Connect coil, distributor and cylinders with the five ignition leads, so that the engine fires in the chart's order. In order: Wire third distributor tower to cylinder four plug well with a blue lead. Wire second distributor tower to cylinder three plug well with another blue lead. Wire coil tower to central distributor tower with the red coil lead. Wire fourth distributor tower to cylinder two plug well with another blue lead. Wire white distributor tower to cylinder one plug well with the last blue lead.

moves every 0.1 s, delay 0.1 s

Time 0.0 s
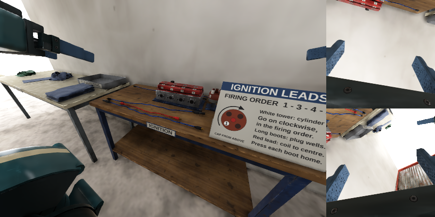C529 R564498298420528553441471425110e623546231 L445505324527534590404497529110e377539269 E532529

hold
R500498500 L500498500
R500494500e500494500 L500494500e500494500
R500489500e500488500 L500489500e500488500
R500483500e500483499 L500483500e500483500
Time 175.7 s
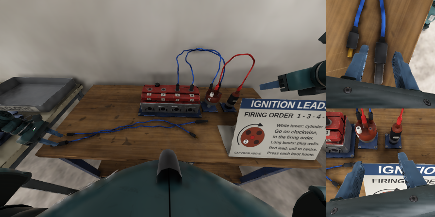C546 R595556331508570571596475513055e635535237 L364631319547588506513500401040e368549254 E502547

R485506502496500481500 L501488500499500506500
R485506501495500482500 L501493500499500509500
R484506500494501482500 L499495500499500510500
R484505500493501483500 L500497500499500511500
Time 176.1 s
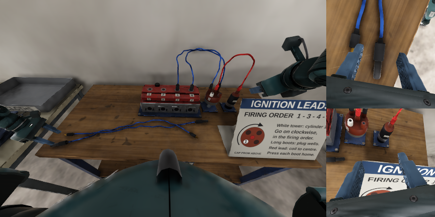C546 R588559332527569567586452515055e632528253 L365627319537593505513500401055e367545250 E502547

R483504501491500483500e481477542 L499498500498500512500
R483502501490500484500 L500498500498500512500
R483501500490501485500 L500498500498500511500
R483502500488501486500 L500499500499500511500
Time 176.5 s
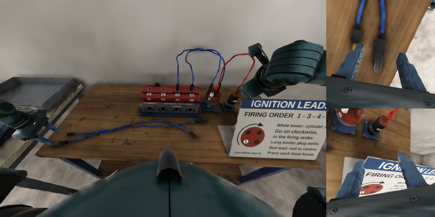C546 R581560332545568558572434522055e623519270 L364625318521598503513500401055e367543248 E502547

R483501500487501486500e469479535 L500499500499500511500
R483500499486501487500e466475530 L500498500498500512500
R483499499486501488500e465474525 L500498500498500512500
R482498499485501489500e463475522 L500498500498500511500
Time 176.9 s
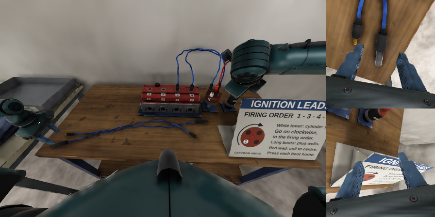C546 R574561332559568544558427535055e609510283 L364625318504600501513500401055e366542248 E502547

R482498499484501490500e462477519 L500498500498500511500
R482498499484501491500e463480516 L500498500498500512500
R481497499483501492500e463482514 L500498500499500512500
R481499499482501494500e464485512 L500498500499500511500
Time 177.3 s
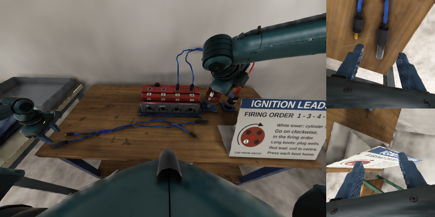C546 R566560332570567527548429551055e592501291 L364623318487599498513500401055e367543249 E502547

R482501499482501495500e465489511 L500498500498500511500
R483505498482501496500e467493510 L500497500498500512500
R484507498482501497500e469496509 L501497500498500512500
R485510498482501499500e471500509 L500497500498500512500
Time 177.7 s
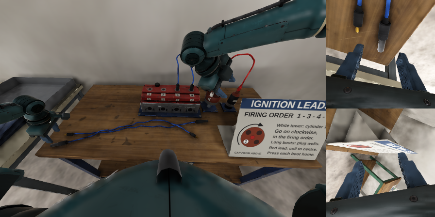C546 R559561331575566507544442569055e578497295 L364623318470595496513500401055e367544251 E502547

R486514498482501500500e472503509 L500498500498500511500
R484525499483501502500e472511512 L500498500498500511500
R482535499484501503500e476523517 L500498500499500512500e503503510
R483545499486501503500e482533519 L500499500499500512500
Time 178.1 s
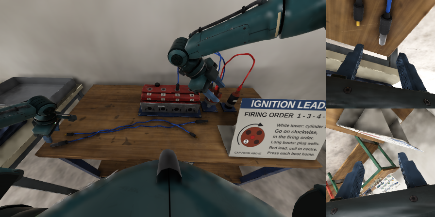C546 R552569330574566489546462580055e566502301 L364621318454589494514500401055e368546255 E502547

R487551499488501504500e485537518 L501500501498500512500
R491555499489501504500e487540516 L502501500498500512500
R493554499490500503500e490541513 L501502500498500511500
R494554499491500503500e493546511 L501503500498500511500
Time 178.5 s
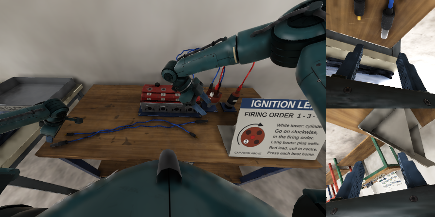C546 R547588330571566476548478585055e562514306 L365621318441581492514500401055e369548259 E502547

R494554499491500503500e491545507 L501503500498500512500
R495552499491500503500 L501503500499500512500
R495547499492500503500 L501504500499500510500
R496536499494501503500 L501503500499500508500
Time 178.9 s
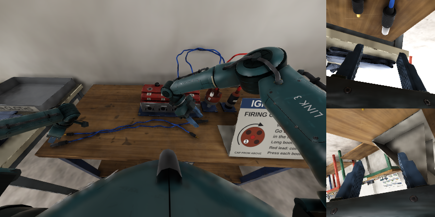C546 R544613329568565465550494587055e555538310 L365623318427568490514501401055e372553265 E502547

R498523499496500502500 L500501500499500505500
R499511500 L500500500
hold
R500500500500500500500
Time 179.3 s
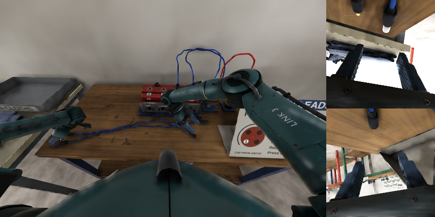C546 R543622329566564462550500587055e553544309 L365624318423563489514500401055e373554266 E502547

hold
R500500500500501500477 L500501500500500500482
R500504500500502500500 L499504499500499500500
R500509500500503500500 L498509499500497500500
R501518499500505500500 L496516498500495500500
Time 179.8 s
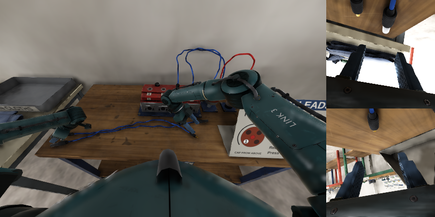C546 R543623329566564460552500586055e553546309 L365625318423563489515500401039e374555267 E502547

R502524499500507500500 L495522498500494499500
R501525499500507500500 L495523498500495499500
R500523499501506500500 L496522498500496499500
R500519499 L498518499
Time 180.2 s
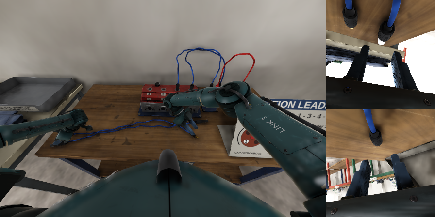C546 R544632329562564454560500580032e550556307 L363634317425564482523500403037e376559269 E502547

R501515500 L500515500500499500500
R500513500500500500500 L500512500
R500512500 L500511500
R500509500 L500509500
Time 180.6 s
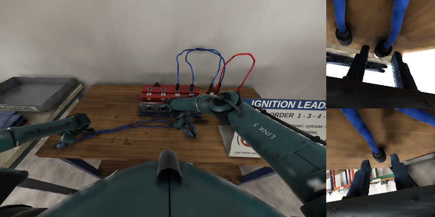C546 R544639328561564453561500579032e548561305 L363640317426564481524500403037e378562271 E502547

R500506501 L500506500
hold
hold
R500501500 L500503500
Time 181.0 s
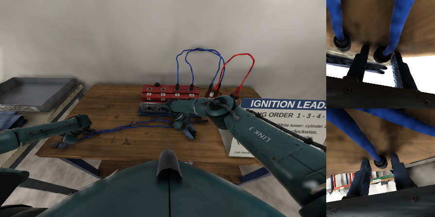C546 R544641329561564453561500579032e547563305 L363641317425564481525500403036e378563272 E502547

R499500500500500500468 L500501500500500499464
hold
hold
R500499501 L499500500
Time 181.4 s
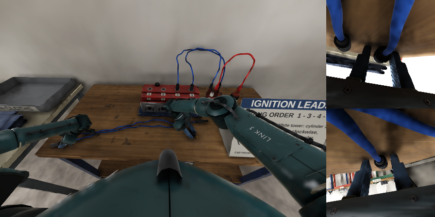C546 R544640329561564453561500579032e547563305 L363641317425564481525500403022e378563271 E502547

hold
hold
hold
hold
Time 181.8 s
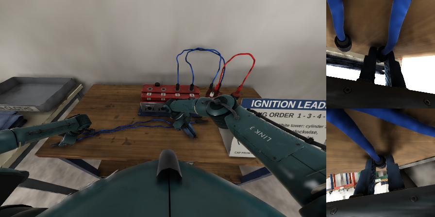C546 R544640329561564453561500579016e547562305 L363641317426564481524500403014e378563271 E502547

R500500500501500500500
R498496501501500502500 L501496501502500500500
R497490502502500503500 L503490502506501500500
R495481504505500506500 L506480504511501499500
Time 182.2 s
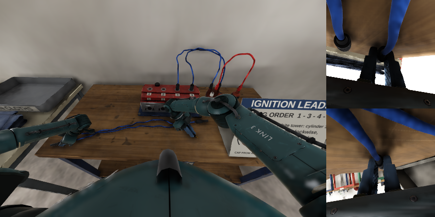C546 R544639329560565454561500579011e550559306 L363640317426565483524502403013e377561270 E502547

R492474506506500508500 L509472505515502499500
R492469508507500510500 L511468506518502499500
R493467509507500510500 L514467507519502499500
R499465511508501510500 L519466510519501499500e492482489
